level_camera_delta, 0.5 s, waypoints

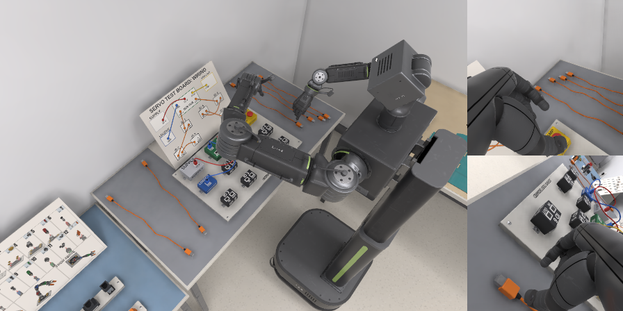R 292 1213 1018, -7 100 3, -67 -3 -74, 19, tips 13 17 104, 13 62 105, 5 37 62, -8 34 55, -18 33 50. L 88 993 971, 40 90 15, 35 0 -94, 22, tips 13 -15 105, 13 -64 105, 5 -36 63, -8 -34 55, -17 -32 50. Base. Camera 2067, -1 84 55, 100 2 0

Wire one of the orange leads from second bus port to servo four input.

R502506500504496500499t500500500i500499500m500500500r500500500l500500500 L499500500500500500501t500501500i500500500m500500500r500500499l500500500 B500500500
